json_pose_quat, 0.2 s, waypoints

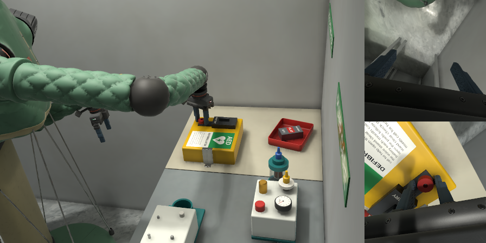R 769 -3 888, 0 0 -100, -66 75 0, 38. L 328 156 808, 12 -8 -99, 18 98 -6, 110. Camera 613 -1439 1774, 4 85 -52, 99 -12 -12
{"right": {"position": [0.769, -0.003, 0.888], "rotation": [0.001, -0.352, 0.936, 0.001], "gripper": 0.038}, "left": {"position": [0.328, 0.156, 0.808], "rotation": [0.063, 0.090, 0.993, -0.037], "gripper": 0.110}}

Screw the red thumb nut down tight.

{"right": {"position": [0.769, -0.003, 0.889], "rotation": [0.000, -0.328, 0.945, 0.002], "gripper": 0.000}}
